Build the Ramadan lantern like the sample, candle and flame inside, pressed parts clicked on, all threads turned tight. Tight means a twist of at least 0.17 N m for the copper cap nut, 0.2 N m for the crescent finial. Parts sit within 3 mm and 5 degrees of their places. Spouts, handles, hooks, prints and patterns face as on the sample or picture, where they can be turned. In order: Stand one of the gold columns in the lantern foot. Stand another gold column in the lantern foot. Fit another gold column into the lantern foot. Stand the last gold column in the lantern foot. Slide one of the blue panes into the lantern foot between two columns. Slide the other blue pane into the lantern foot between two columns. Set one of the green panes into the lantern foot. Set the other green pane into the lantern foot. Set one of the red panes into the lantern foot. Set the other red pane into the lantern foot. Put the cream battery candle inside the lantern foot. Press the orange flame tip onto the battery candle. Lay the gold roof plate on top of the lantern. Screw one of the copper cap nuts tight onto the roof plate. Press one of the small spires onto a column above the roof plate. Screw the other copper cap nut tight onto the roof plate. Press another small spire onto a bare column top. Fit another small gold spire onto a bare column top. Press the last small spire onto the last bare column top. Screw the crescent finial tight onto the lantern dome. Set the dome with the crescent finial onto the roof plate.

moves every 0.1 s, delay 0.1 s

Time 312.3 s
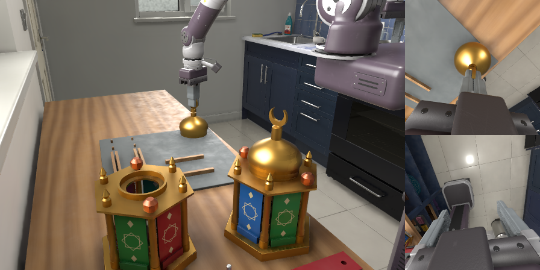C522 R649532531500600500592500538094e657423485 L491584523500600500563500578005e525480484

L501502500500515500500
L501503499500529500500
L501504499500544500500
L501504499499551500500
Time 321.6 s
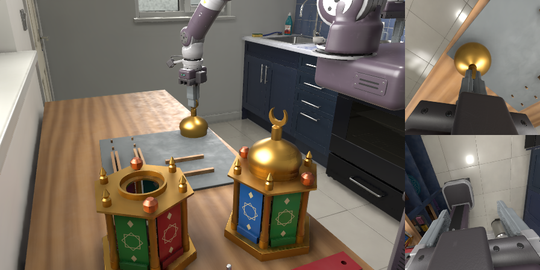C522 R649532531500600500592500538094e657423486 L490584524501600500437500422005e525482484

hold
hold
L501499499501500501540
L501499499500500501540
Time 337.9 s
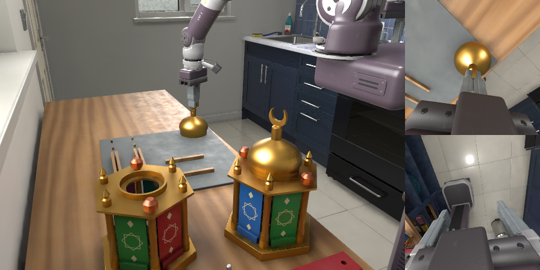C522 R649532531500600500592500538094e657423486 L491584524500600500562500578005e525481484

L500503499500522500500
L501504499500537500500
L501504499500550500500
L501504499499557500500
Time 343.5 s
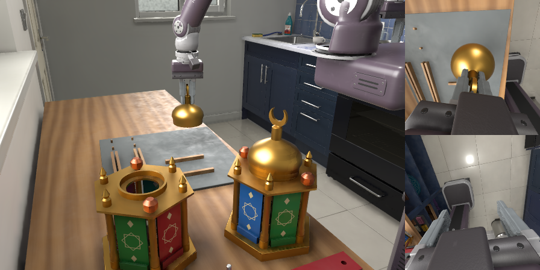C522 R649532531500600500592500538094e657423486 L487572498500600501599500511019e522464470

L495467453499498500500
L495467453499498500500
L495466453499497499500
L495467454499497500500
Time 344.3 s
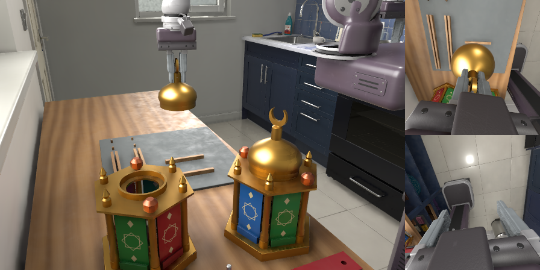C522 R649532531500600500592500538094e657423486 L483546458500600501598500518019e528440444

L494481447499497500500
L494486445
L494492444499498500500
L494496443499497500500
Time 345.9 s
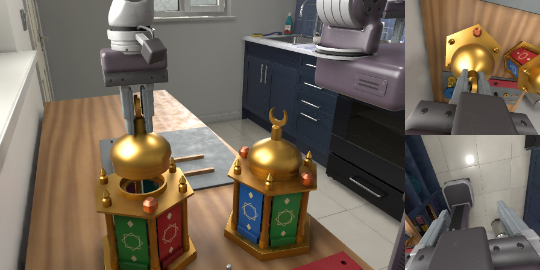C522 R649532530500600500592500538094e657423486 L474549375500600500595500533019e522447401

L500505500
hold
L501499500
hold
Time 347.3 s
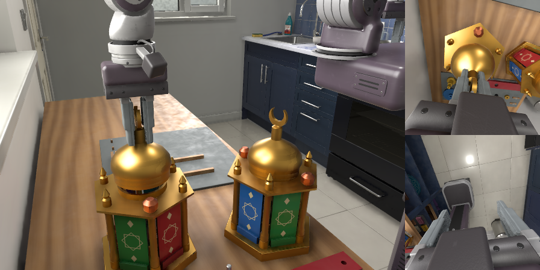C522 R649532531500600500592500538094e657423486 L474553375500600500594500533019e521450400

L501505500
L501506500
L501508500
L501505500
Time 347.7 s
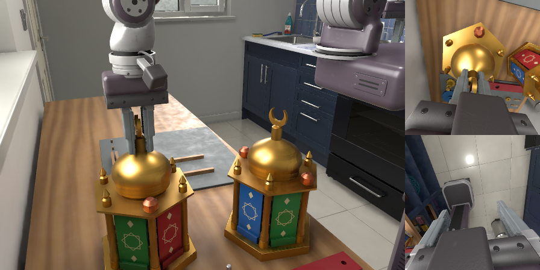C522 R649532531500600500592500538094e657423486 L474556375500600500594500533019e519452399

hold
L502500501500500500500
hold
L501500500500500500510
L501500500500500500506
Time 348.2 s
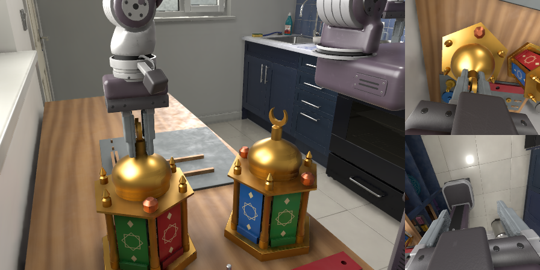C522 R649532531500600500592500538094e657423486 L474557375500600500594500533019e519453398

L501500501
L501503501
L501506500
L502510500
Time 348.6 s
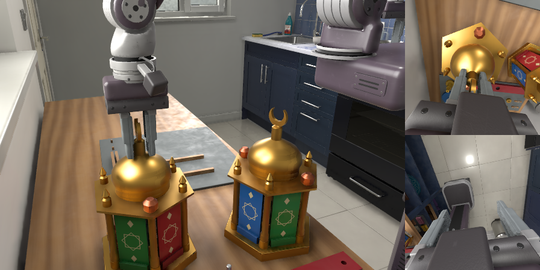C522 R649532531500600500592499538094e657423486 L474558375500600500594500533025e519453398

L502514500
L502517501
L502520501
L502521501
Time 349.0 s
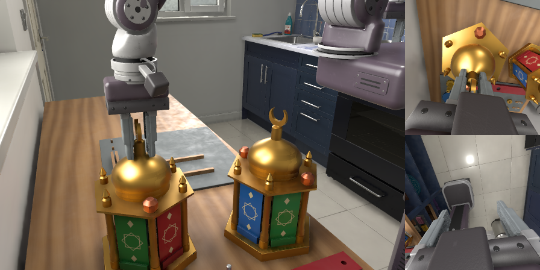C522 R650532531500600500592500538094e657423486 L474558375499600499594501533025e518454398

hold
hold
L502519500
L502511500
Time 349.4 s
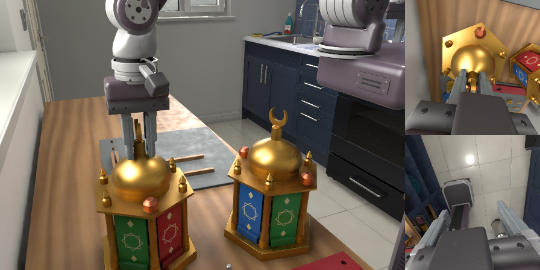C522 R650533531500600500592500538094e657423486 L474558375498600500594502533025e518454398

L502502500
L502500500
hold
hold
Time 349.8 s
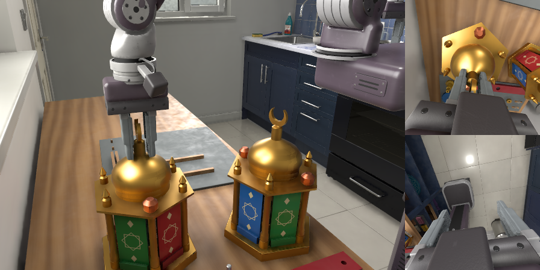C522 R649532531500600500592499538094e657423486 L474558375500600500594500533025e519453398

hold
L502496500500500500515
L502490500
L501479500
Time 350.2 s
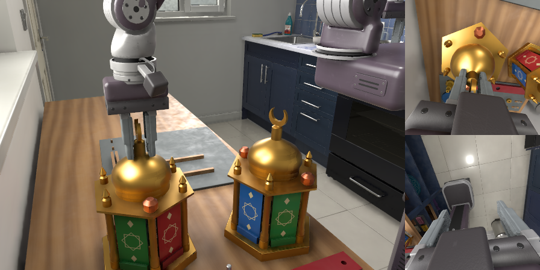C522 R649532531500600500592499538094e657423486 L474558375500600500594500533027e519453398

L502469501
L507461504
L513458507
L525463512
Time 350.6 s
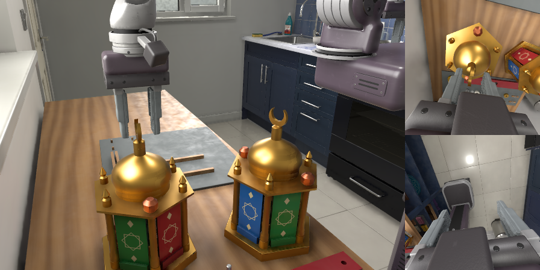C522 R649532531500600501592499538094e657423486 L475548375499600500594501533040e524445401

L536473517
L543486521
L545497522
L539504519
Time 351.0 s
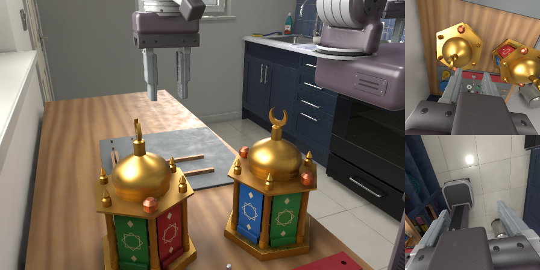C522 R649532531500600501592499538094e657423486 L488534382499600500594501533040e537433407

L531508515
L521508510
L512505506
L506502502
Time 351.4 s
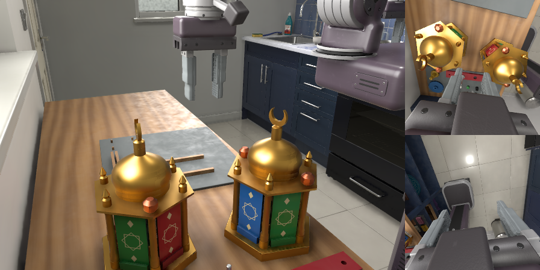C522 R649532531500600500592499538094e657423486 L502537389499600500594501533040e545430411

hold
hold
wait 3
L500500501
hold
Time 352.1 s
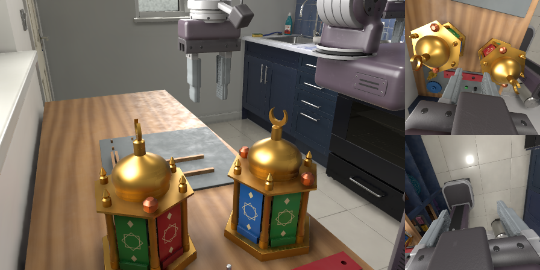C522 R649532531500600500592500538094e657423486 L503538390500600500594500533040e545430412

hold
hold
hold
hold
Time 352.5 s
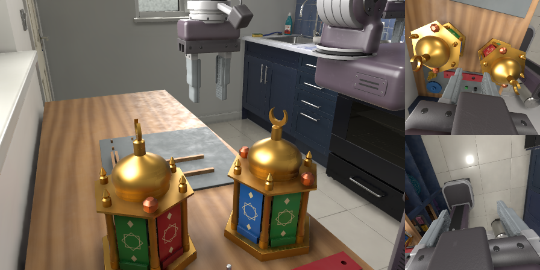C522 R649532531500600500592500538094e657423486 L503538390500600500594500533040e545430412

hold
hold
hold
hold
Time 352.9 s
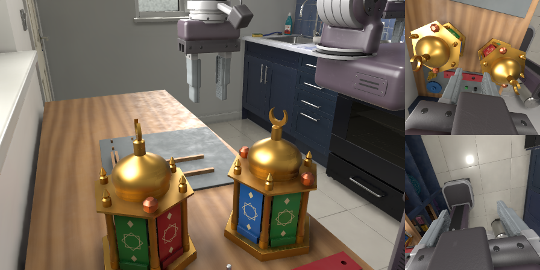C522 R649532531500600500592500538094e657423486 L503538390500600500594500533040e545430412

done
